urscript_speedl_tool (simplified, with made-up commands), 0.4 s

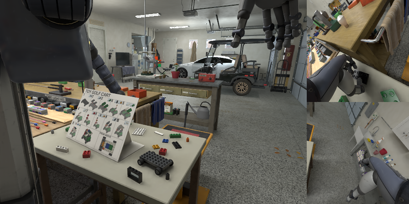R 218 -29 400, 0 100 0, 92 0 40, 96, tips 15 -12 123, 21 106 124, 4 106 125, -13 107 122, -28 104 102. L -247 442 1203, 0 100 0, 49 0 -87, 19, tips 17 -23 106, 17 -71 107, 6 -43 75, -10 -41 66, -21 -39 59. Base. Camera 458, 0 25 97, 100 -1 0

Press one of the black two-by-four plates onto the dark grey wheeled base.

right: speedl(in_tool([0.000, 0.000, 0.000, 0.00, 0.00, 0.00]), a=5)
right: rq_move(0)
right: set_thumb([0.000, 0.000, 0.000])
right: set_index([0.000, 0.000, 0.000])
right: set_middle([0.000, 0.000, 0.000])
right: set_ring([0.000, 0.000, 0.000])
right: set_little([0.000, 0.000, 0.000])
left: speedl(in_tool([-0.008, 0.004, 0.019, 0.02, 0.01, -0.02]), a=5)
left: rq_move(205)
left: set_thumb([0.000, 0.000, 0.000])
left: set_index([0.000, 0.000, 0.000])
left: set_middle([0.000, 0.000, 0.000])
left: set_ring([0.000, 0.000, 0.000])
left: set_little([0.000, 0.000, 0.000])
set_base([0.000, 0.000, 0.000])
